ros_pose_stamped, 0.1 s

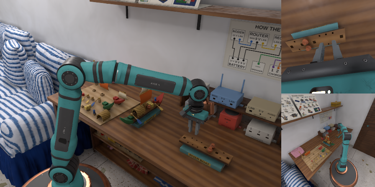R 517 -515 915, 0 -3 -100, -5 100 -3, 24. Base. Camera -299 -938 1609, 63 61 -48, 69 -73 -1
pose: {position: {x: 0.5170, y: -0.5154, z: 0.9145}, orientation: {x: 0.027, y: -1.000, z: 0.015, w: 0.001}}
gripper: {position: 0.0236}
base: {forward: 0.0000, left: 0.0000, turn_left: 0.000}

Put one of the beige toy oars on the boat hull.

pose: {position: {x: 0.5127, y: -0.4427, z: 0.9351}, orientation: {x: 0.022, y: -1.000, z: 0.011, w: -0.002}}
gripper: {position: 0.0228}
base: {forward: 0.0000, left: 0.0002, turn_left: 0.000}
